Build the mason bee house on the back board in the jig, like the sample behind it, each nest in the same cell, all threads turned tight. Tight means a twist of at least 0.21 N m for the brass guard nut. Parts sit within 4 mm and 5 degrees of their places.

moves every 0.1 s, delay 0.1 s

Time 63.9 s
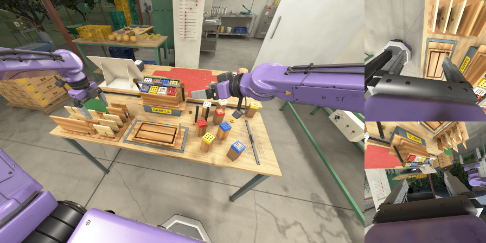C546 R524572351438558552430488430094e592514250 L400598360500600500527500596094e410519280 E513547

R569557454464499474500e498495492
R576551455466504472500e498496493
R580542458469508471500e498496494
R580533461472510471500e498497495
R577524464476511473500e498497496
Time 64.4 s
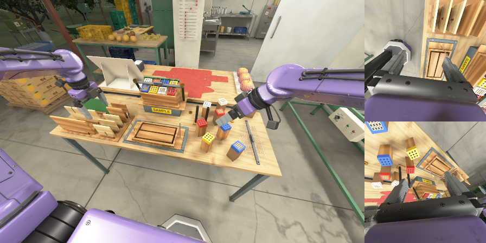C546 R552592334466592521422485439094e592513247 L400598360500600500527500596094e410519280 E513547

R570516468480511475500e498497496
R561510473484511478500e498498497
R549505479488509481500e498498498
R536503485491507486500e498499499
R523501490495504491500e498499500
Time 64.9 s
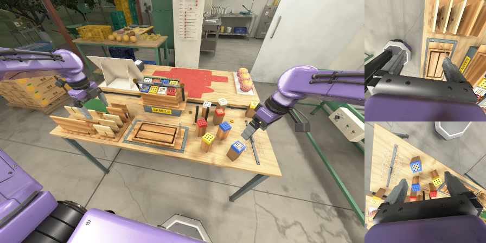C546 R574596325494600504413496451094e592512245 L400599360500600500527500596094e410519280 E513547

R511500495497502495500e498500500
Re498500500
R501500499
R500500500
hold
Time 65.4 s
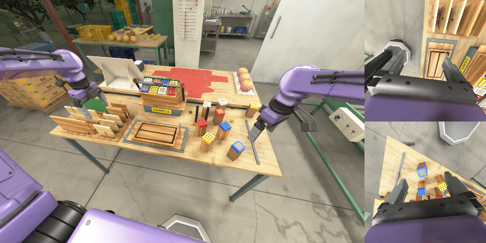C546 R578596323500600500411500454094e592512245 L400598360500600500527500596094e410519280 E513547

L500500500500500500460
R503499495500499500500 L500500500500500500460
R508499487500496500500 L501500500500500500460
R514498476500493500500 L501500500500500500471
R520497467500491500500 L501499499
R523497460500489501500e537510460
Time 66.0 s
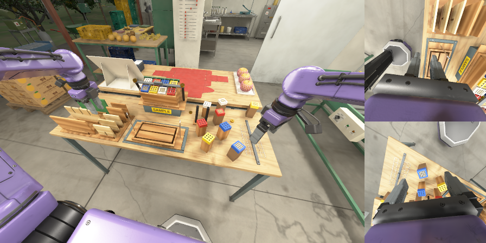C546 R580596320500600500413500451094e594511242 L400598360500600500527500596025e410519280 E513547

R524497457499488501500e567535457
R525497455499487501500e588563457
R527496455500486500500e591585459
R532496451500485500500e582605460
R535495445500484499500e566618461
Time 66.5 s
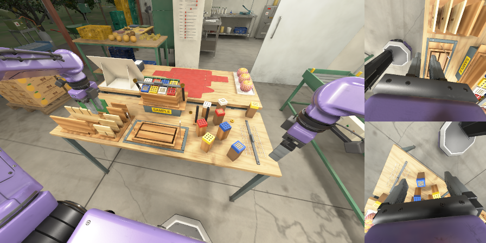C546 R590594302499600500423499436094e624533223 L400598360500600500527500596025e410519280 E513547

R537495441500483499500
R538495440500483499500
R535496447500484499500
R528497460500487499500
R520498473500491499500
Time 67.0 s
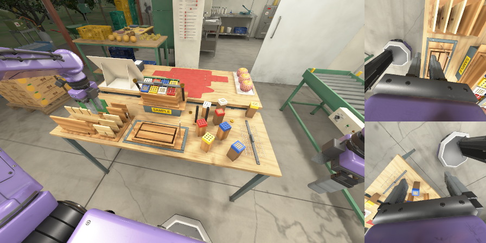C546 R604592280499600500439499421094e636576212 L400598360500600500527500596025e410519280 E513547

R514499480500493499500
R511499483499495499500
R508499487
hold
hold
